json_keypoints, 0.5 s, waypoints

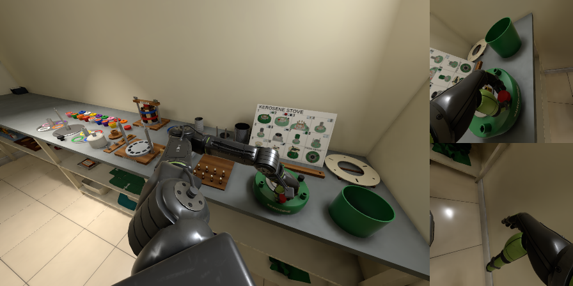R 223 -325 511, -10 -20 -97, 99 7 -12, 96, tips 15 -12 123, 21 106 124, 4 106 125, -13 107 122, -28 104 102. L 428 284 947, 0 1 -100, -98 21 1, 24, tips 16 -29 124, 24 -68 125, 6 -69 125, -10 -41 57, -22 -41 52. Base. Head 66 35. Camera 55 82 1437, 33 75 -57, 92 -40 0
{"right": {"points": [235.5, -300.7, 628.1, 166.0, -329.0, 518.0, 280.9, -320.5, 504.4], "thumb": [15.0, -12.1, 123.1], "index": [21.1, 105.7, 124.2], "middle": [4.0, 106.4, 125.3], "ring": [-12.5, 106.7, 121.6], "little": [-28.2, 104.4, 102.2]}, "left": {"points": [428.6, 282.5, 1066.8, 406.5, 288.7, 946.9, 450.0, 279.3, 946.7], "thumb": [15.9, -29.4, 124.1], "index": [23.7, -68.3, 125.0], "middle": [5.9, -69.4, 124.9], "ring": [-9.7, -40.9, 57.4], "little": [-21.5, -40.9, 52.3]}, "base": [0.0, 0.0, 0.000], "head": [1.157, 0.610]}

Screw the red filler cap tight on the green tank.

{"right": {"points": [235.9, -300.8, 627.9, 166.3, -329.0, 517.8, 281.2, -320.5, 504.2], "thumb": [14.9, -12.0, 123.1], "index": [21.1, 105.6, 124.3], "ring": [-12.6, 106.7, 121.6]}, "left": {"points": [427.3, 286.6, 1066.9, 420.1, 298.9, 946.8, 436.2, 274.0, 947.0], "thumb": [16.4, -46.0, 119.1], "index": [22.6, -60.8, 123.2], "middle": [5.9, -62.8, 122.3], "ring": [-10.6, -42.6, 55.7], "little": [-21.3, -41.0, 52.0]}, "base": [0.1, 0.0, 0.000]}
